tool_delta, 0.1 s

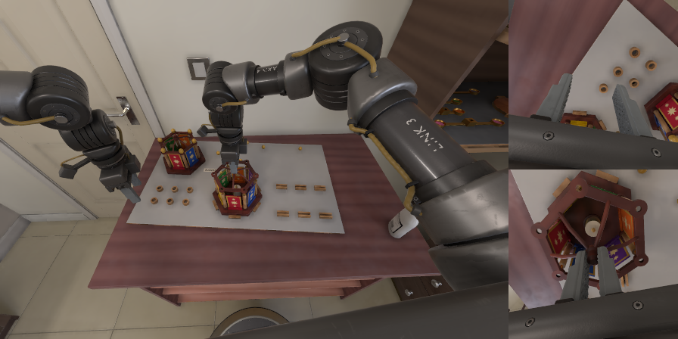R -66 484 434, 0 100 0, 3 0 100, 12. L -334 457 324, 0 100 0, -33 1 94, 50. Base. Camera 662, 0 75 66, 100 0 0

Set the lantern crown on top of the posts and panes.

R500500506500500500488 L500500500500500500500
